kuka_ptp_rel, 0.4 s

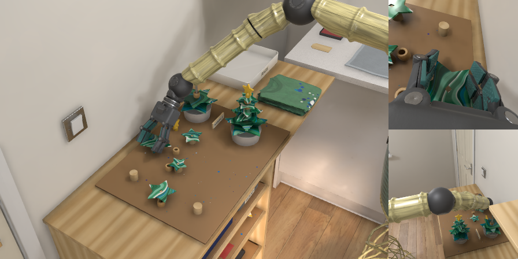R joints 97 7 39 63 15 -32 82, 930 134 54, 10 74 -67, 99 -13 0, 66. Torso joints 803. Camera 98 1034 1151, 44 -62 -65, -83 -56 -3

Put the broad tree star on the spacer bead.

PTP_REL {A1 1.04, A2 0.69, A3 0.14, A4 1.09, A5 -0.48, A6 -0.05, A7 0.54}
GRIP(60.5)
